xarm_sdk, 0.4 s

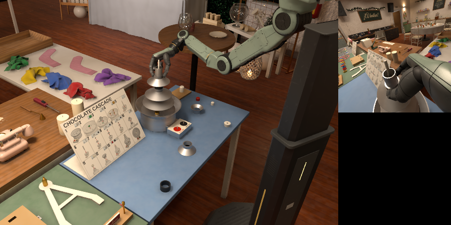R 613 315 321, -58 39 -71, 56 83 -1, 27, tips 19 23 148, 20 86 150, 8 54 76, -13 52 68. Base. Camera -770 996 1113, 73 -40 -56, -46 -89 3
arm.set_servo_cartesian([613.1, 315.4, 320.8, -179.5, -44.6, 145.7])
arm.set_gripper_position(200)
arm.move_thumb(19.3, 23.5, 148.5)
arm.move_index(19.5, 85.6, 149.7)
arm.move_middle(7.8, 53.7, 75.8)
arm.move_ring(-13.5, 51.9, 67.8)
base.move(0.0, 0.0, 0.0)

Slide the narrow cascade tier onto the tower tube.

arm.set_servo_cartesian([613.3, 314.8, 294.2, -179.6, -44.4, 145.6])
arm.set_gripper_position(89)
arm.move_thumb(21.9, 47.2, 142.8)
arm.move_index(22.5, 63.3, 143.7)
arm.move_middle(7.8, 53.8, 76.0)
arm.move_ring(-13.5, 52.0, 67.9)
